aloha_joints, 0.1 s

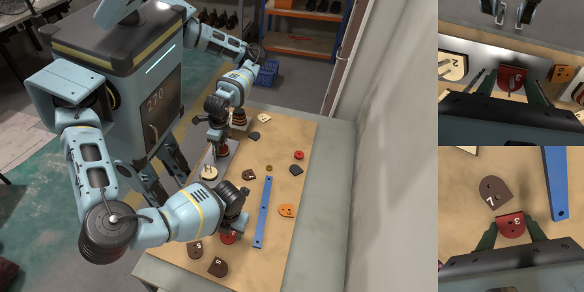R joints 87 48 -108 104 -106 66 -27, 411 -250 25, 0 0 -100, 100 -4 0, 58. L joints 74 25 -98 125 59 -89 101, 256 62 59, 1 0 -100, 1 100 0, 56. Torso joints 508. Base. Camera 546 -603 840, -27 62 -73, 93 37 -4
[1.289, 0.439, -1.708, 2.186, 1.038, -1.553, 1.771, 0.51, 1.511, 0.831, -1.876, 1.808, -1.859, 1.148, -0.473, 0.53, 0.508, 0.000, 0.000, 0.000]

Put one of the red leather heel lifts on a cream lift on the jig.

[1.287, 0.439, -1.709, 2.185, 1.036, -1.552, 1.770, 0.62, 1.511, 0.831, -1.876, 1.807, -1.858, 1.148, -0.473, 0.39, 0.508, 0.000, 0.000, 0.000]
